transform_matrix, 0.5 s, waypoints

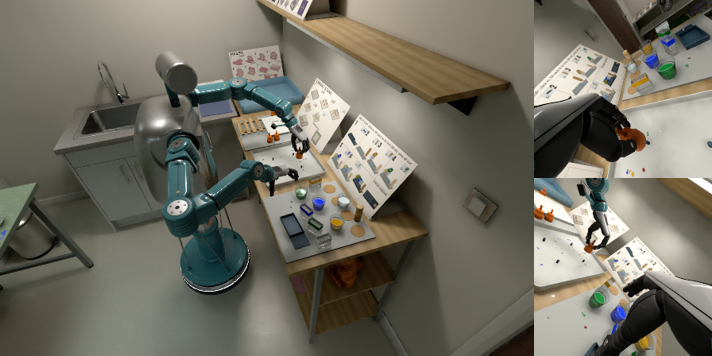R 402 -344 1072, 19 7 -98, 92 33 21, 96, tips 15 -12 123, 21 106 124, 4 106 125. L 579 -67 1013, -1 1 -100, -60 80 1, 19, tips 16 -29 124, 22 -64 125, 3 -63 125. Base. Camera 169 -1118 1832, 16 73 -66, 96 -27 -6
right matrix: -0.337 0.921 0.194 0.402 0.941 0.330 0.069 -0.344 0.000 0.206 -0.979 1.072; gripper: 0.096; thumb: 0.015 -0.012 0.123; index: 0.021 0.106 0.124; middle: 0.004 0.106 0.125
left matrix: -0.796 -0.605 -0.007 0.579 -0.605 0.796 0.006 -0.067 0.002 0.009 -1.000 1.013; gripper: 0.019; thumb: 0.016 -0.029 0.124; index: 0.022 -0.064 0.125; middle: 0.003 -0.063 0.125
base: 0.000 0.000 0.000

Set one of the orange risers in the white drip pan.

right matrix: -0.333 0.923 0.192 0.402 0.943 0.325 0.071 -0.344 0.004 0.204 -0.979 1.072
left matrix: -0.795 -0.607 0.001 0.589 -0.607 0.795 0.005 -0.077 -0.004 0.003 -1.000 1.005; gripper: 0.005; thumb: 0.017 -0.048 0.117; index: 0.021 -0.051 0.121; middle: 0.004 -0.055 0.122
